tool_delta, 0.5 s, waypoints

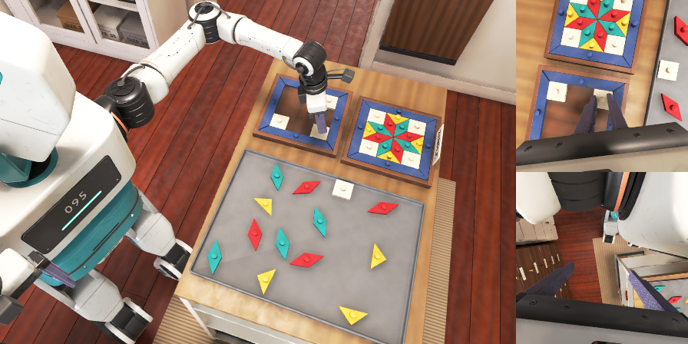R -384 710 123, 0 100 0, 56 0 83, 128. L 190 878 670, 26 97 0, -1 0 -100, 24. Base. Camera 936, 1 86 50, 100 -1 0

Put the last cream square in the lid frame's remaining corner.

R500500500 L532578466506500477512
